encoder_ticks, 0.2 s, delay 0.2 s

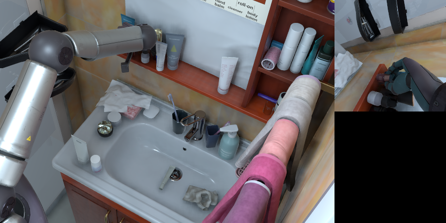R joints -33 63 -19 58 -104 -54 35, 664 392 461, 49 24 -84, -44 90 0, 15, tips 14 32 124, 23 64 125, 6 60 125, -10 43 56, -22 42 51. Torso joints 937. Camera 113 -543 1542, 37 47 -80, 82 -57 4
1675,2762,1828,2711,869,1430,2446,15,14,32,124,23,64,125,6,60,125,-10,43,56,-22,42,51,937

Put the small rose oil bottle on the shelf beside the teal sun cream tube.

1676,2763,1829,2712,869,1431,2444,18,14,30,124,24,66,125,6,62,125,-10,43,56,-22,42,51,937
